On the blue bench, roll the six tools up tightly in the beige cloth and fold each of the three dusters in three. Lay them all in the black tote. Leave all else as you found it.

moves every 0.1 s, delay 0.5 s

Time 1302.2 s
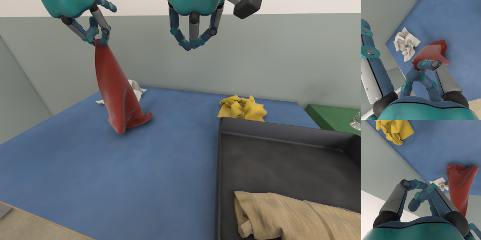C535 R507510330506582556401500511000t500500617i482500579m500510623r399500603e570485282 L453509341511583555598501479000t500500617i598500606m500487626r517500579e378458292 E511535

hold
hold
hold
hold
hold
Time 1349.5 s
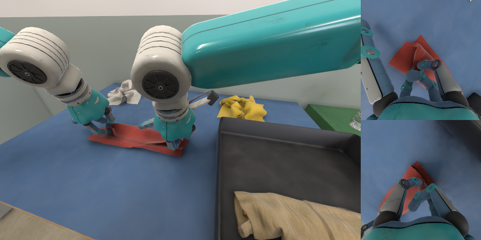C535 R499562315508592538470538413000t500494622i482500579m500507622r399500603e563494280 L446561329507592538511462592000t500499617i598500606m500487626r517500579e377491288 E511535

L499494501
L499494501
L499495501
L499496501
hold
L500498500
hold
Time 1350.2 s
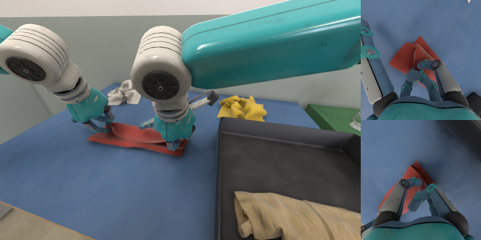C535 R499562315508592538470538413000t500494622i482500579m500507622r399500603e563494280 L446560330508592538511462592000t500499617i598500606m500487626r517500579e376490289 E511535

hold
Lt500505502m500496500
Lt500507502
Lt500507502m500496500
Lt500507501m500496500
Lt500507501m500496500
Lt500507501m500496500
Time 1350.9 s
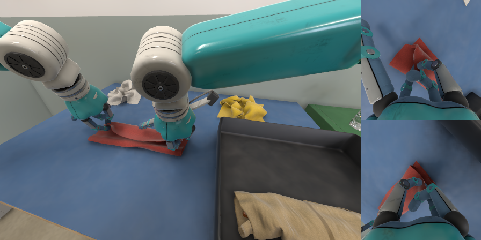C535 R499562315508592538470538413000t500494622i482500579m500507622r399500603e563494280 L446559330508592538511462592000t500499617i598500606m500487626r517500579e376489289 E511535

Lt500507501m500496500
Lt500507501m500496500
Lt500506500m500496500
Lt500503499m500496499
Lm500496500
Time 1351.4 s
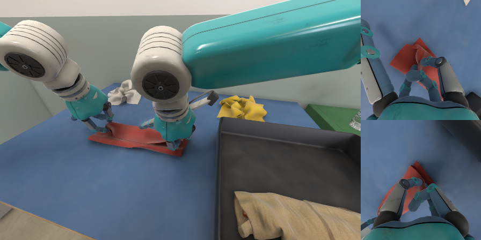C535 R499562315508592538470538413000t500494622i482500579m500507622r399500603e563494280 L446559330508592538511462592015t500510620i598500606m500482626r517500579e376489289 E511535

Lt500501500m500496499
Lt500504503m500496499
Lt500505504m500496499
Rt500493501m500504500 Lm500496499
Lm500496499
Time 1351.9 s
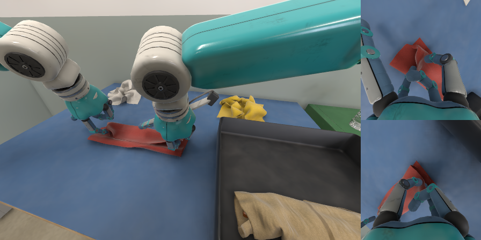C535 R499562315508592538470538413000t500494622i482500579m500507622r399500603e563494280 L446559330508592538511462592028t500518620i598500606m500476625r517500579e376489289 E511535

Rt500493501
Rt500493501m500504500 Lm500498499
Rt500493501m500504500
Rt500493501m500504500
Rt500493500m500504500
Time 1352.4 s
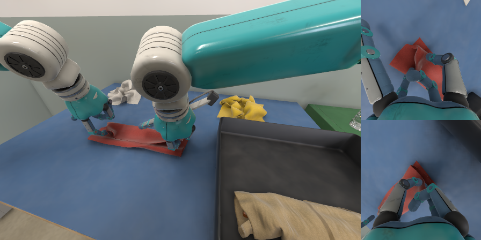C535 R499562315508592538470538413006t500490622i482500579m500509622r399500603e563494280 L446559330508592538511462592039t500524623i598500606m500471624r517500579e376489289 E511535

Rt500493500m500504500
Rt500493500m500504500
Rt500494500m500504500
Rt500497499m500505500
Rm500505500
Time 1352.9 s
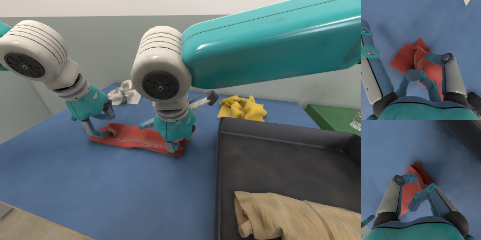C535 R499562315508592538470538413020t500481624i482500579m500514622r399500603e563494280 L446559330508592538511462592041t500524624i598500606m500469623r517500579e376489289 E511535

Rt500501498m500506500
Rt500499500m500506501
Rm500507501
Rm500507501
Rm500506501
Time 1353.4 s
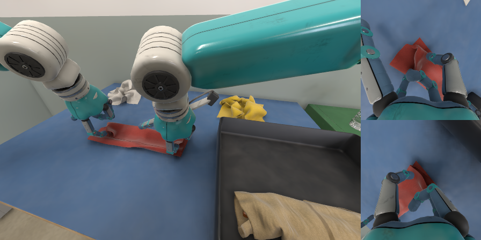C535 R499562315508592538470538413034t500473623i482500579m500520622r399500603e563494280 L446559330508592538511462592041t500524624i598500606m500469623r517500579e376489289 E511535

Rm500504500
hold
hold
hold
hold
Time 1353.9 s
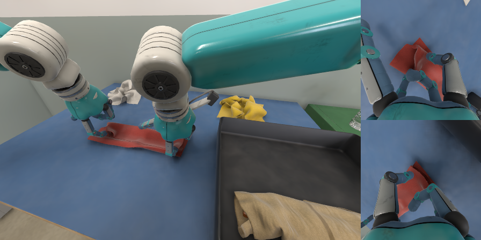C535 R499562315508592538470538413044t500472623i482500579m500529623r399500603e563494280 L446559330508592538511462592041t500524624i598500606m500469623r517500579e376489289 E511535

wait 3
R500499499
R500498497499501500500 L499498497499501500500
R499498495497501501500 L497498495498502501500
R498497492496501502500 L496497493496502502500
R497495490494502502500 L496496492495503502500
R495493492493503502500 L497495492494504502500
R493491495492504502500e495495501 L497494492494506503500
R493490499493504502500 L500493494494508504500
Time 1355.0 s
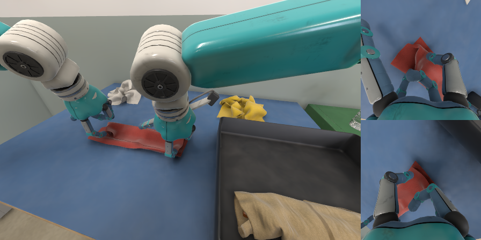C535 R499562314508593536469536412046t500472623i482500579m500531623r399500603e563494280 L445559329508593536513463592041t500524624i598500606m500469623r517500579e376489288 E511535

R493489501494504502500 L503491495494510504500
R493489501494503502500 L504491495493510504500
R492490500494503502500 L503490495493510503500
R493491500494503502500 L503491495494510503500
R494491500495503502500 L502492496495508503500
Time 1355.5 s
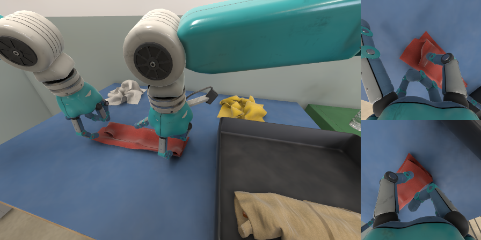C535 R496558311505597522461523411046t500472623i482500579m500531623r399500603e561493280 L444556325505597524525476594041t500524624i598500606m500469623r517500579e376485289 E511535

R495493500497502502500 L503493497496506502500
R496495500498502501500 L502495497497505502500
R498496499 L501497498
hold
R501499500500500500500
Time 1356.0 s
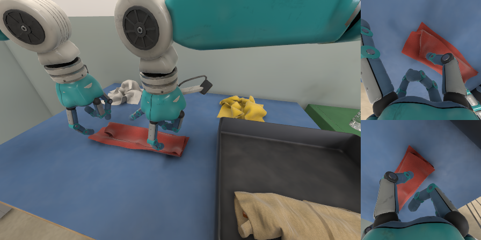C535 R492554311503599512456512411046t500472623i482500579m500531623r399500603e558492280 L446553323503599512542488590041t500524624i598500606m500469623r517500579e379482293 E511535

R501499500
hold
L501501500502498499500
L502504501504495498500
L504508502507492497500
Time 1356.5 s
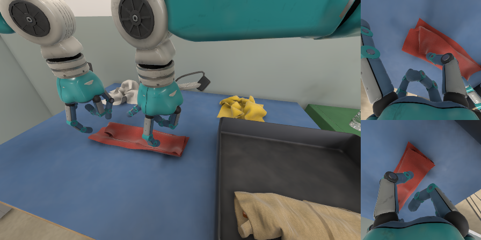C535 R491553311502599510454510412046t500472623i482500579m500531623r399500603e557491280 L447551322502600509546491588041t500524624i598500606m500469623r517500579e380481293 E511535

L505511503509491496500e500509498
L505512504509490496500e502510499
L505511505508491496500
L504512505504495498500
L503511507
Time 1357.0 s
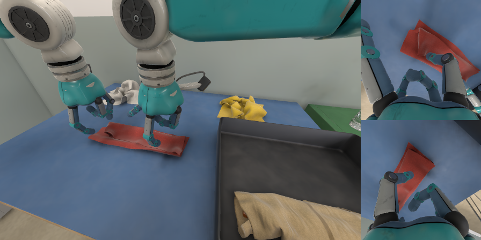C535 R491553311502599510454510412046t500472623i482500579m500531623r399500603e557492280 L448555323504598518537482591041t500524624i598500606m500469623r517500579e379483293 E511535

L502508509
L502504510501500500500
L502501508
L502499506
L501499503
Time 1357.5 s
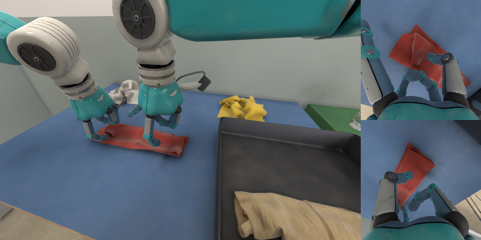C535 R491553311502599510454510412046t500472623i482500579m500531623r399500603e557491281 L450561327505596526527473592041t500524624i598500606m500469623r517500579e381489293 E511535

hold
hold
L500498500
L500498502
L499497505
